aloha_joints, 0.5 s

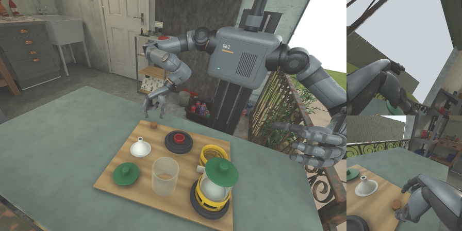R joints 36 64 -38 125 -146 96 -57, 515 -189 865, 34 26 -91, 49 -87 -6, 31, tips 17 14 124, 26 78 125, 6 44 75, -13 40 67. L joints -2 64 -9 111 11 21 124, 573 252 1072, 29 -96 -1, -88 -26 -39, 96, tips 17 13 122, 29 -106 124, 6 -107 125, -18 -107 121. Torso joints 578. Camera 947 170 1286, -69 -41 -60, -57 81 9
[-0.038, 1.108, -0.155, 1.939, 0.184, 0.363, 2.157, 1.00, 0.017, 0.013, 0.122, 0.029, -0.106, 0.124, 0.006, -0.107, 0.125, -0.018, -0.107, 0.121, 0.631, 1.125, -0.662, 2.186, -2.552, 1.675, -0.987, 0.32, 0.017, 0.014, 0.124, 0.026, 0.078, 0.125, 0.006, 0.044, 0.075, -0.013, 0.040, 0.067, 0.578]

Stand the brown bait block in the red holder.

[-0.038, 1.108, -0.155, 1.939, 0.184, 0.363, 2.157, 1.00, 0.017, 0.013, 0.122, 0.029, -0.106, 0.124, 0.006, -0.107, 0.125, -0.018, -0.107, 0.121, 0.638, 1.101, -0.683, 2.170, -2.578, 1.698, -0.968, 0.32, 0.017, 0.014, 0.124, 0.026, 0.078, 0.124, 0.006, 0.044, 0.075, -0.013, 0.041, 0.067, 0.578]
